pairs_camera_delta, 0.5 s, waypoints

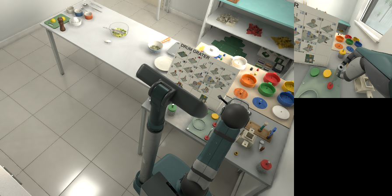R 494 65 1386, -25 36 90, 84 -38 39, 7, tips 15 32 124, 16 64 125, 7 44 63. Base. Camera 2150, 7 -63 -78

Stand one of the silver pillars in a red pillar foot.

position x=-5 y=+40 z=+49 rotation rx=+0.0 ry=+0.1 rz=+0.0 grip=-7 thumb thumb_x=+1 thumb_y=+6 thumb_z=-2 index index_x=+0 index_y=-5 index_z=-1 middle middle_x=+0 middle_y=+0 middle_z=+0
